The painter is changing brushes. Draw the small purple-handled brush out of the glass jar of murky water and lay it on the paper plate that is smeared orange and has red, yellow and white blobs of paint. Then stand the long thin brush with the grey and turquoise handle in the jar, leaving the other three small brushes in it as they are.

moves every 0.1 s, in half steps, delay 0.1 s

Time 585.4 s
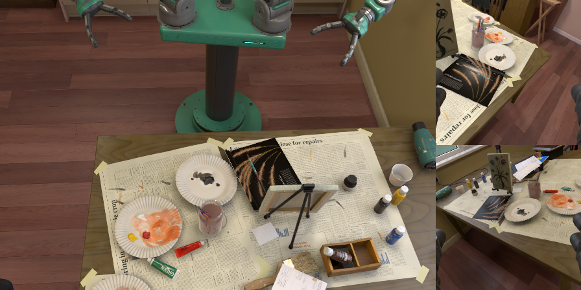C556 R418745535569533435428518433126t500425646i512574647m488574647e392691630 L605745522425539447437480575126t500575645i512426647m488426647e646696617

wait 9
R501500498 Lt500499500i500501500m500501500
R505502494t500506500i500494500m500494500 L497502498500502497500t500494500i500506500m500506500
R510502487499500502500t500512500i500489500m500489500 L492506494498506496500t500488500i500512500m500512500
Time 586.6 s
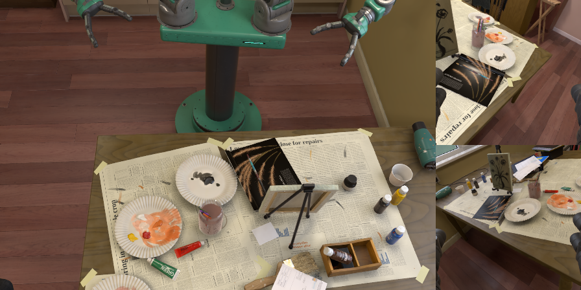C556 R418745535569533435428518433126t500425646i512573647m488573647e392691630 L605746522425539447437480575126t500574646i512427647m488427647e646695617

R517504475t500511500i500489500m500489500 L486514489496510492500t500489500i500511500m500511500
R526508462499502504500t500509499i500490499m500490499 L479520484495514486500t500491500i500511500m500511500
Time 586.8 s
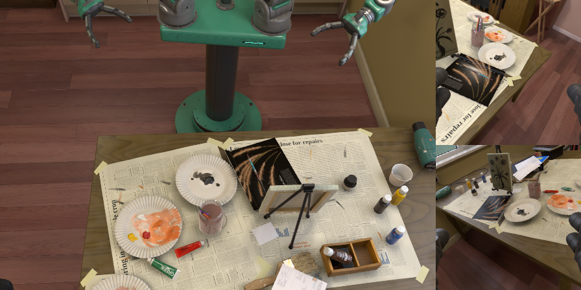C556 R420746533568533435428517433114t500434646i512565647m488565647e392691628 L604746521424540449438482577114t500566646i512435647m488435647e646696614

R536512447498502506500t500507500i500489500m500489500 L471526478493520480500t500493500i500511500m500511500
R543512434497504508500t500506500i500489500m500489500 L468530473491526476500t500494500i500511500m500511500
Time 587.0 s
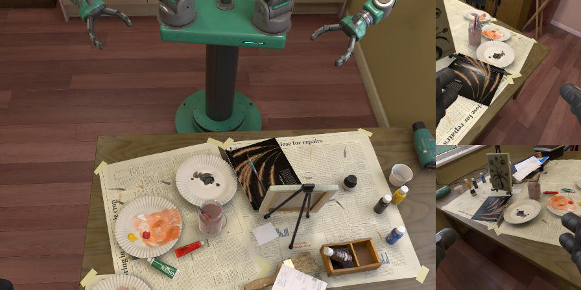C556 R423747528568534435427516433103t500439646i512559647m488559647e393691625 L602749519424543452442487580102t500561646i512441647m488441647e645695609

R550514425497504508500t500506500i500488500m500488500 L465534470489528474500t500494500i500511500m500511500
R554516420496504509500t500506500i500489500m500489500 L463536469489528474500t500494499i500511497m500511497
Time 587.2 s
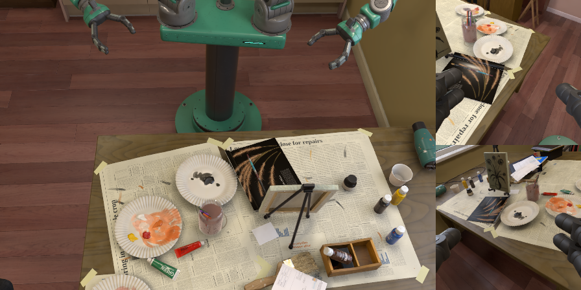C556 R427748521566535434427513433092t500443646i512552647m488552647e395692619 L598752517423549458450494586091t500557646i512448647m488448647e643694602

R555516419496504509500t500507500i500489500m500489500 L462536471489528474500t500493500i500511493m500511493
R555516419496504509500t500508500i500488500m500488500 L460536470489528474500t500492500i500512487m500512487
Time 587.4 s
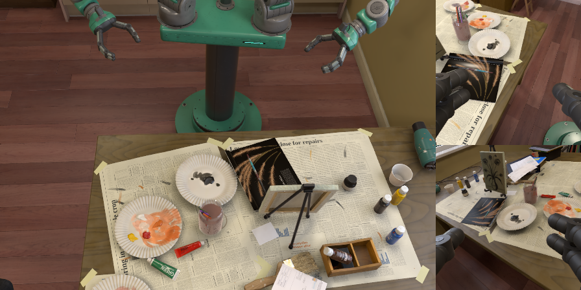C556 R433750513565536433426510434082t500447646i512545647m488545647e397693612 L595756514424554464458502591080t500553646i512456645m488456645e640693595

R556516417496504509500t500509500i500488500m500488500 L460536470489528474500t500491498i500512487m500512487
R556516417496504509500t500509500i500488500m500488500 L460536470489528474500t500491494i500511491m500511491
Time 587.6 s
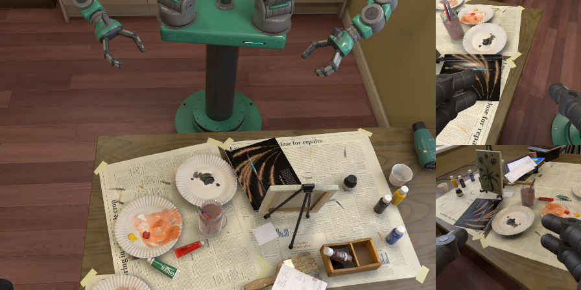C556 R439751505564537432425507434070t500451646i512538647m488538647e399694605 L591760511426560470468509594067t500548646i512464637m488464637e637692588

R555516416494504511500t500509500i500489500m500489500 L462534471489528474500t500491491i500510496m500510496
R556514417493504510500t500509500i500495500m500495500 L462534471488528473500t500490487i500509498m500509498
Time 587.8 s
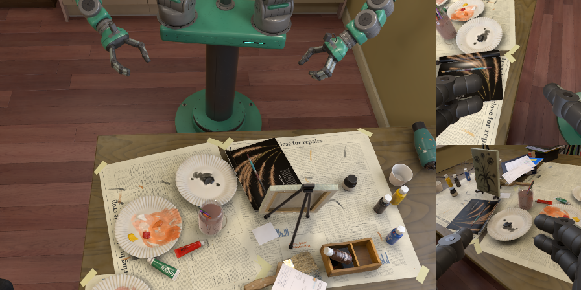C556 R444753496562538431425504434057t500457646i512531647m488531647e402696597 L586764508429565475479515597054t500542642i512471631m488471631e633691581

R556514417494506508500t500512500i500495500m500495500 L463534469488528473500t500489489i500506499m500506499
R556514417496506509500t500512500 L460536470489528474500t500491493i500505500m500505500
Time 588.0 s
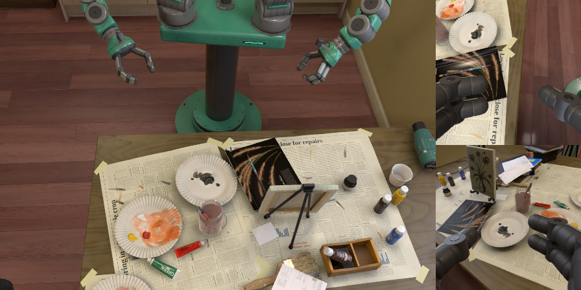C556 R450755487560538430424500435048t500463646i512528647m488528647e405698590 L583767505433571479491520598041t500535634i512476631m488476631e627690575

R558514418496504509500t500503499i500495499m500495499 L460536470489528474500t500493497
R558516418496504509500t500509497i500491498m500491498 L461536472489528474500t500495499
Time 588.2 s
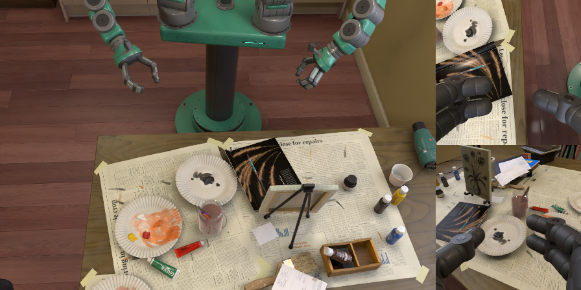C556 R456756479558539429423497436038t500470646i512525647m488525647e409699582 L579771502437576483503524597033t500529629i512479631m488479631e622689569

R555516416494504508500t500502500i500499500m500499500 L459536474489528474500t500495500
R555516416494504508500t500508499i500497499m500497499 L459536474489528474500
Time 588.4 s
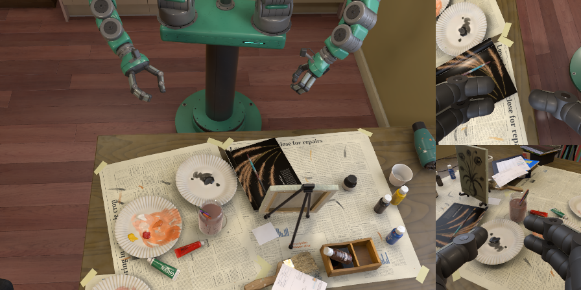C556 R462758470557540428423494436031t500473644i512521646m488521646e414701573 L575775499443581486515527595029t500526629i512480631m488480631e615688563

R556516417493506510500t500500501i500505501m500505501 L459536471488528473500t500496499i500502499m500502499
R556514417494506511500 L460534470488526473500t500499500i500500499m500500499
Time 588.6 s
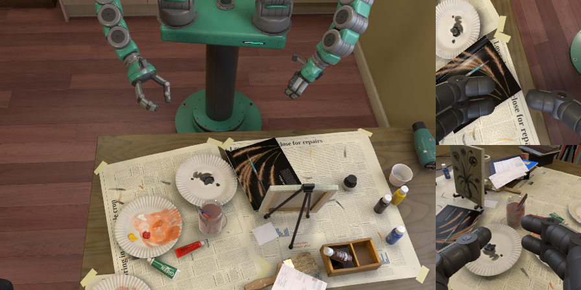C556 R468760462555541427423491437028t500476645i512521646m488521646e420703566 L571779496449586489528528592026t500524629i512480631m488480631e608688558

R556514417496504509500i500504501m500504501 L459536471489526474500t500498499i500502499m500502499
R556516417494504508500 L461536472489528474500t500499501i500499501m500499501
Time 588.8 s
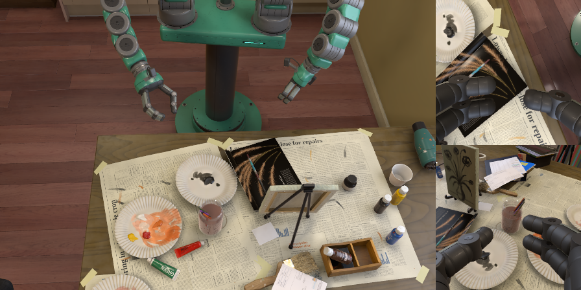C556 R473762453553542426423487438033t500475645i512524647m488524647e427704558 L567782493457590490539529587025t500522629i512481630m488481630e600688554

R555512416494506508500 L461538472489528474500i500499501m500499501
R556516417494506508500 L459536471488528473500
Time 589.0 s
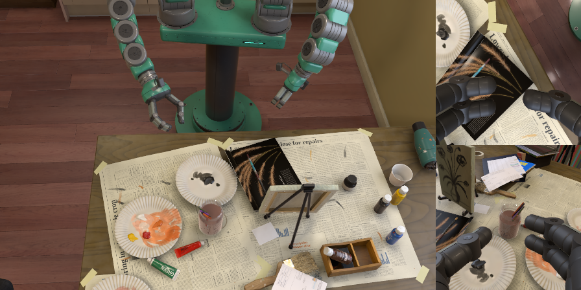C556 R479763445551542425423484439034t500474645i512525647m488525647e434706551 L563786490464593491550528582024t500522629i512481630m488481630e593689550

R555514416493504510500 L459536471488528473500
R555514416493504510500 L459534471489528474500
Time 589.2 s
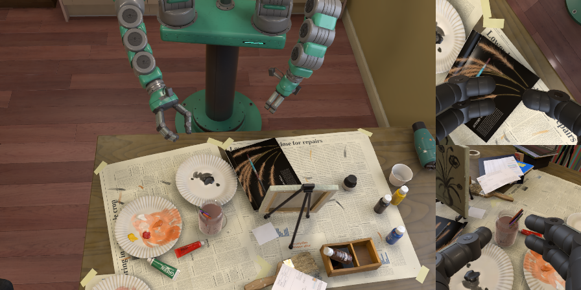C556 R485765436549542424422481440034t500474645i512525647m488525647e442709544 L559790487472596490561526575024t500522629i512480631m488480631e584689546

R554516413496506509500 L459536474489528474500
R555514416494506508500 L461536472488528473500
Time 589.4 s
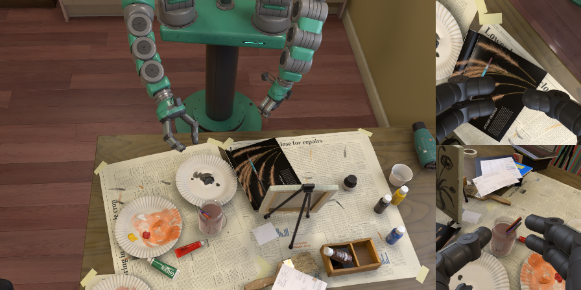C556 R490767428547543423423478441034t500474645i512525647m488525647e451711537 L555794485480597489570522568024t500522630i512480631m488480631e575691543

R555512416493504510500 L459538471488528473500
R555512416493504510500 L461538472489528474500
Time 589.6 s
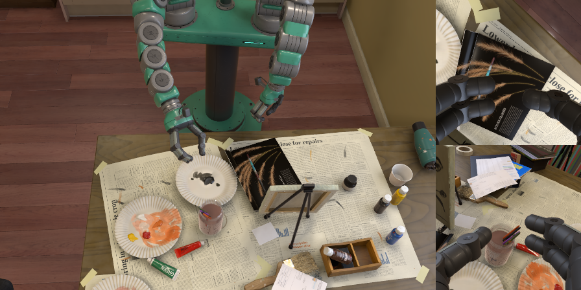C556 R496768419545543422423475442034t500474645i512525647m488525647e460715530 L551798482488598487579517559024t500522630i512480631m488480631e566693541

R554514420494504508500 L459536474489528474500
R550510428494504508500 L462532474488528476500
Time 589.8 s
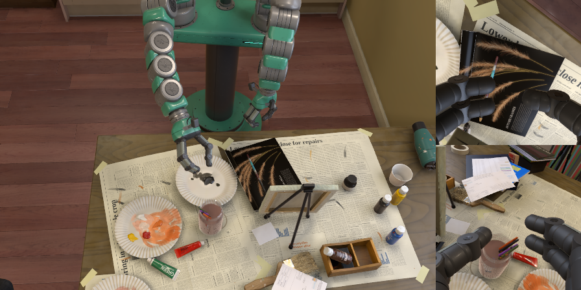C556 R502770411543543421423471443034t500474645i512525647m488525647e468719524 L547802479496599485586512550024t500522630i512480631m488480631e558695539

R541508440 L467528477490524480500
R532506452495502504500 L472526484492518484500
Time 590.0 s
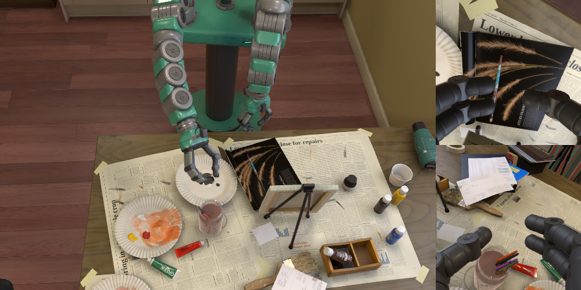C556 R506771404541544420423468444034t500474645i512525647m488525647e474724519 L543805476502598481591506541024t500522630i512480631m488480631e550698538

R523504467496502502500 L483518489496512489500
R517502478 L490510493496508492500
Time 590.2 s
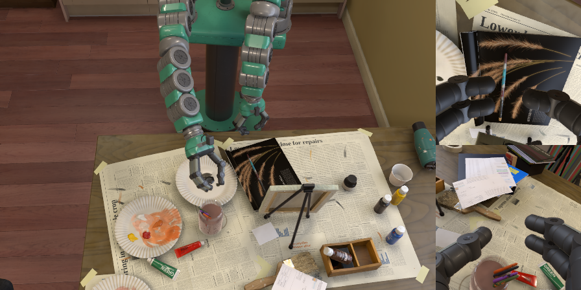C556 R509772399540543419423467445034t500474645i512525647m488525647e477727516 L541808475507597479593502536024t500521630i512480631m488480631e546700538

L495504496
R501500496
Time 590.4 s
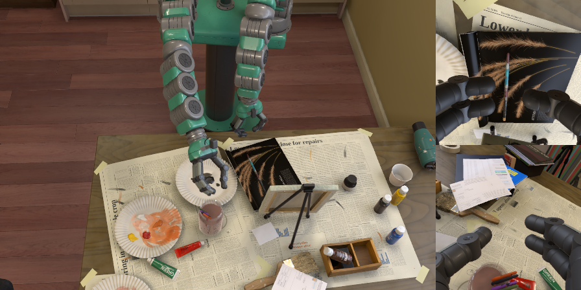C556 R511773397539543419423467445034t500474645i512525647m488525647e478728515 L540808474508597477594500534024t500521630i512480631m488480631e544700538

L498498499
hold
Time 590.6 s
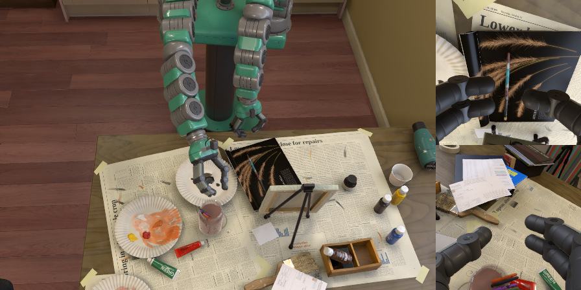C556 R511773397539543419423466445034t500474645i512525647m488525647e477728515 L540808474508597477594500534024t500521630i512480631m488480631e544700538

hold
hold
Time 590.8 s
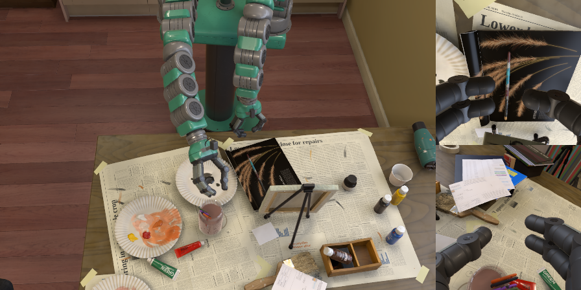C556 R511772397539543419423466445034t500474645i512525647m488525647e477728515 L540808474508597477594500534024t500521630i512480631m488480631e544700538

R496504499 L502508497502500501500
R491512498501500498500 L504516491506500502500
R482522494506498495500e477514487 L505530484510500503500
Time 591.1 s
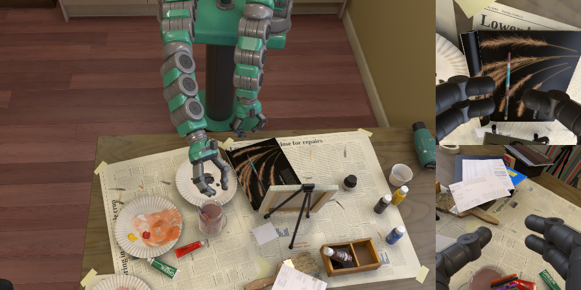C556 R510773397539543419423467445034t500474645i512525647m488525647e477729515 L540809473508597478594500534024t500522630i512480631m488480631e545702536

R473532492509496492500 L507542478514500505500
R461544488510496490500 L511558473518500506500
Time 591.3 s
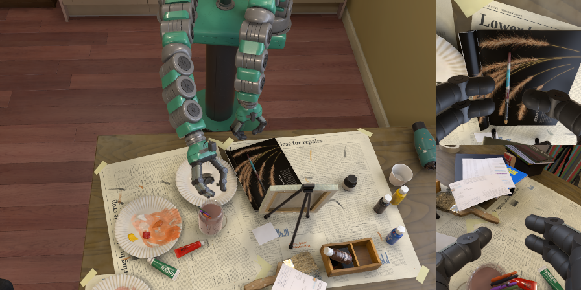C556 R508776396541544420423470444034t500474645i512525647m488525647e474731513 L540812471507598482594500534024t500521630i512480631m488480631e547705531

R463548486511496489500 L513564467520500507500
R460548487513496490500 L512562469520500507500
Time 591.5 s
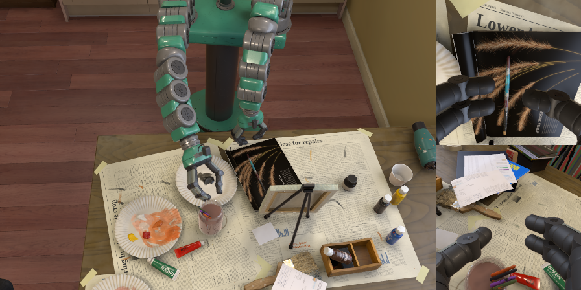C556 R505780395543545422423474442034t500474645i512525647m488525647e470736511 L542818468504599488594500534024t500521630i512480631m488480631e550712524

R467540490510496490500 L511554473515500507500
R476528492506496492500 L508538483512500504500
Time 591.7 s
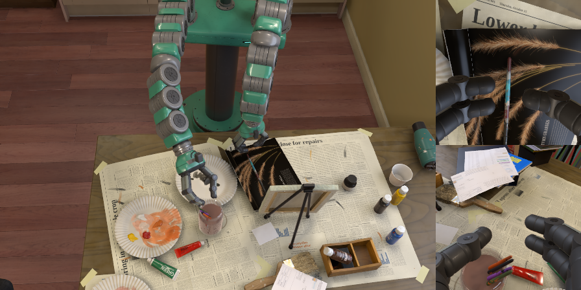C556 R501785394546547425423480440034t500474645i512525647m488525647e467741509 L543824466502600496594500534024t500522630i512480631m488480631e552719518

R486522495505498494500 L505522486506500502500
R494506498
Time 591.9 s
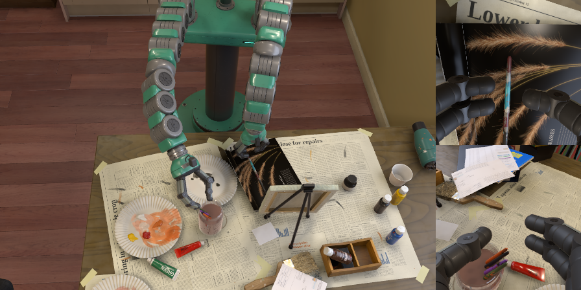C556 R499788394548547426423483439034t500474645i512525647m488525647e465744507 L543828464500600499594500534024t500522630i512480631m488480631e552722515

hold
L500500500
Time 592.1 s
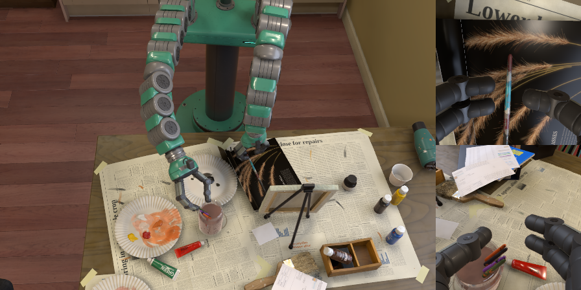C556 R498788393549547427423484438034t500474645i512525647m488525647e465745507 L544829464500600500594500534024t500522630i512480631m488480631e553723515

L500502500
hold
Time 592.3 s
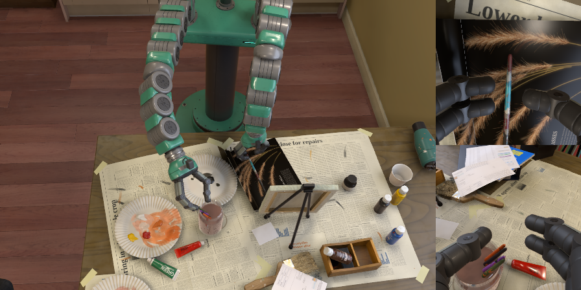C556 R498788393549547427423484438034t500474645i512525647m488525647e465745507 L544829463500600500594500534024t500522630i512480631m488480631e553723515

hold
R500504500 L500504500
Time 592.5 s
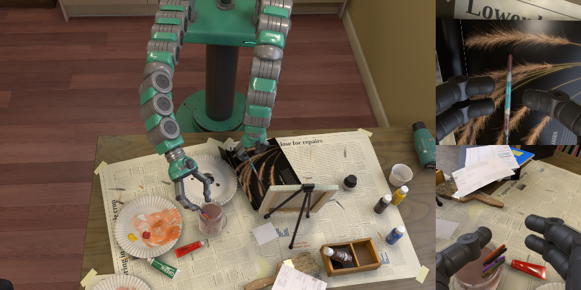C556 R498788393549547427423484438034t500474645i512525647m488525647e465745507 L544829463500600500594500534024t500522630i512480631m488480631e552723515

R498510499 L500508500
R498518499 L500514500
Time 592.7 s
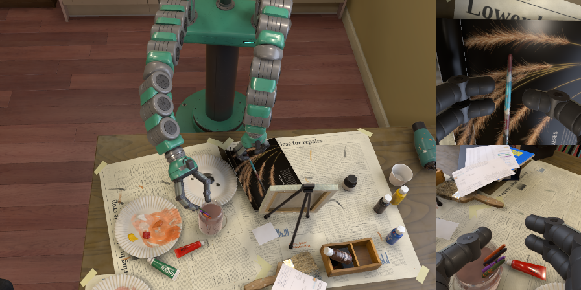C556 R498789393549547427423484439034t500474645i512525647m488525647e465745507 L544829463500600500594500534024t500522630i512480631m488480631e552723515

R498524499 L500518500
R497532500500502500500 L500524500
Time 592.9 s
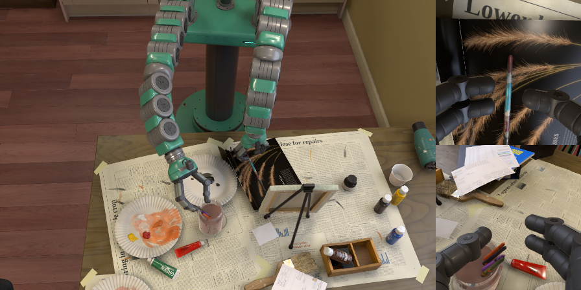C556 R498790393549547427423484439034t500474645i512525647m488525647e465747507 L544831463500600500594500534024t500522630i512480631m488480631e552725514

R499538502 L500528500
R504538505 L501528498
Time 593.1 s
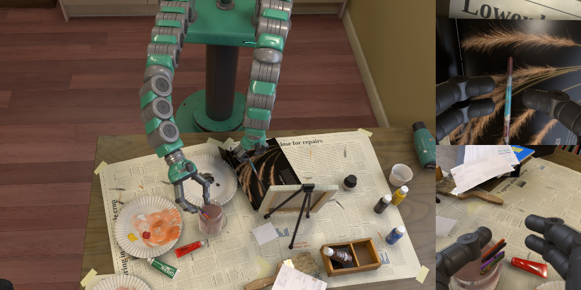C556 R498794393548547426422484439034t500474645i512525647m488525647e465748507 L544834463500600500594500534024t500522630i512480631m488480631e552726513

R504536505 L501526498
R506530505 L501520498
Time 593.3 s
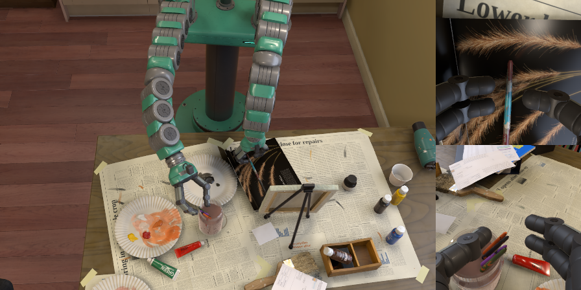C556 R498797394548547426422484439034t500474645i512525647m488525647e466750507 L544836463500600500594500534024t500522630i512480631m488480631e552728513

R506526505 L500514500
R506518505 L500508500
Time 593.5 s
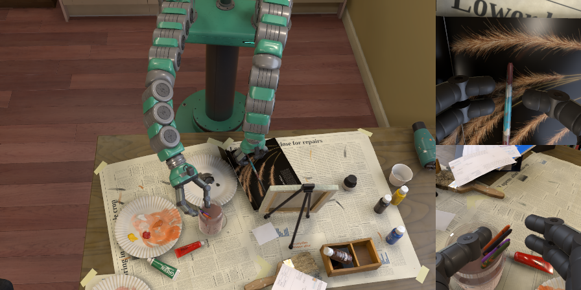C556 R499800394548547426422484439034t500474645i512525647m488525647e466751507 L544839463500600500594500534024t500522630i512480631m488480631e552730512

R503510502 L500506500
R502504501
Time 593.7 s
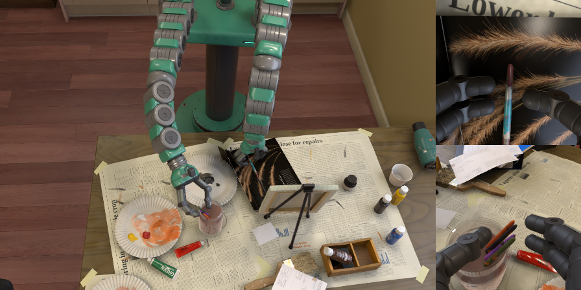C556 R499802395548547426422484439034t500474645i512525647m488525647e467752507 L544839463500600500594500534024t500522630i512480631m488480631e552730512

hold
hold
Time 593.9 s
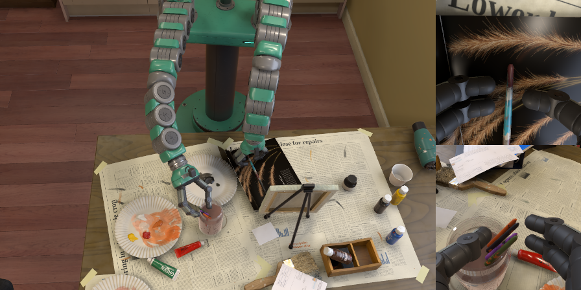C556 R499802395548547426422484439034t500474645i512525647m488525647e467752507 L544839463500600500594500534024t500522630i512480631m488480631e552730512

hold
Rt500503501m500497501
hold
Rt500503501
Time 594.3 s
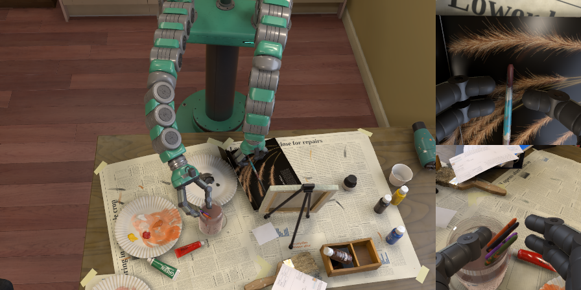C556 R499802395548547426422484439032t500475646i512525647m488524647e467752507 L544839463500600500594500534024t500522630i512480631m488480631e552730512

Rt500504501m500496500
Rt500504500m500496500
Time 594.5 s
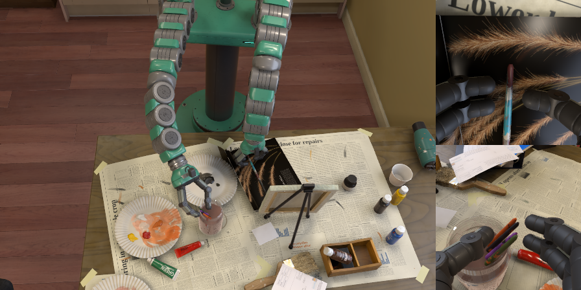C556 R499802395548547426422484439029t500477646i512525647m488522648e467752507 L544839463500600500594500534024t500522630i512480631m488480631e552730512

Rt500505500m500496500
Rt500506500m500496500
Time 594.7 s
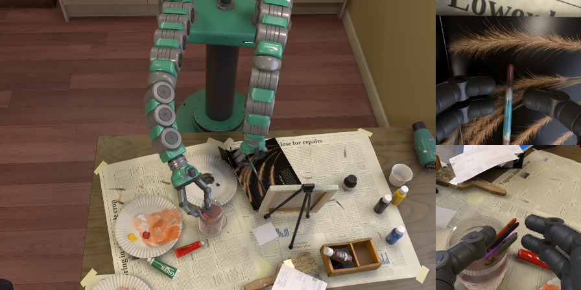C556 R499802395548547426422484439025t500480647i512525647m488520648e467752507 L544839463500600500594500534024t500522630i512480631m488480631e552730512

Rt500506500m500496500
Rt500506499m500495499
